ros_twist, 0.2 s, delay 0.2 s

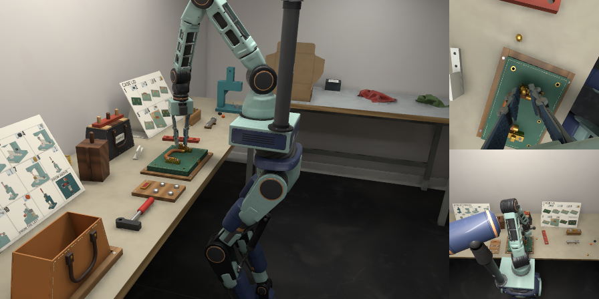R 368 -19 78, 0 0 -100, -79 -62 0, 24. Base. Camera -275 1439 638, 27 -90 -35, -95 -30 4

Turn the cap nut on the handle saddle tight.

twist: {linear: {x: 0.000, y: 0.000, z: 0.000}, angular: {x: 0.00, y: 0.00, z: 2.23}}
gripper: {position: 0.024}
cmd_vel: {linear: {x: 0.000, y: 0.000}, angular: {z: 0.00}}
